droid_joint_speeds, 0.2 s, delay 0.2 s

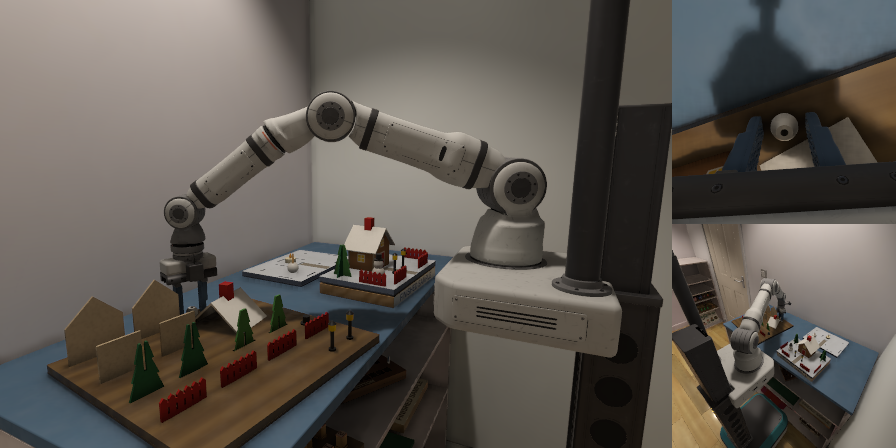R joints -26 64 63 0 52 49, 683 304 34, 0 0 -100, -39 -92 0, 40. Torso joints 601. Base. Camera -17 958 387, 45 -88 -17, -89 -45 0

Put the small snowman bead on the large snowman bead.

[0.00, 0.00, 0.01, 0.00, -0.01, 0.00, 0.68, 0.000, 0.000, 0.000, 0.00]
